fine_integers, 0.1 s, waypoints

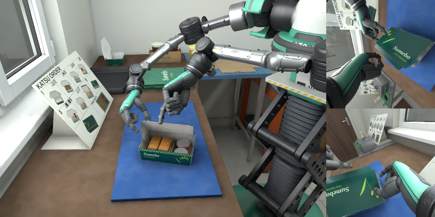R 568 -225 113, -17 68 -71, 97 25 1, 25, tips 15 19 124, 15 75 126, 6 44 74, -10 40 66, -21 39 60. L 516 -84 195, 38 59 -71, -62 73 27, 0, tips 33 -78 95, 29 -110 121, 6 -40 64, -9 -37 59, -22 -38 55. Base. Camera 861 429 568, -44 -76 -48, -86 51 -3
56835,-22506,11252,-14993,-19438,-6273,2491,1517,1932,12441,1500,7475,12568,638,4370,7449,-974,4025,6620,-2145,3922,5989,51623,-8423,19512,-7237,23607,6487,0,3304,-7848,9473,2863,-10996,12137,558,-4048,6425,-947,-3724,5911,-2176,-3770,5451,0,0,0

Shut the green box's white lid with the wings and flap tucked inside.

56833,-22490,11250,-14875,-19421,-6165,2538,1512,1875,12437,1491,7399,12566,636,4375,7463,-1012,4028,6610,-2108,3927,6019,51727,-8314,18734,-7285,23919,6372,0,3303,-7844,9469,2858,-11129,12061,560,-4050,6417,-961,-3708,5886,-2165,-3771,5445,12,16,4
